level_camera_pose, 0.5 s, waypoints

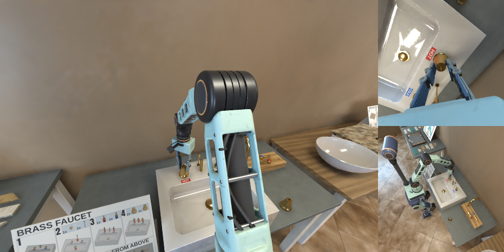R -28 559 525, -1 100 0, -90 -1 44, 34. Base. Camera 763, 0 51 86, 100 0 0
R493640381499600500410499544034 B500500500

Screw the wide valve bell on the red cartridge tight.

R493640381499600499496501600000
